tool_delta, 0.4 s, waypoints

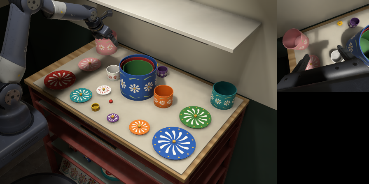R -151 839 1430, 35 85 39, 75 0 -66, 97. Base. Camera 1038, 0 64 77, 100 0 0

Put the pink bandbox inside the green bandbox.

R510459523500501500501 B500500500
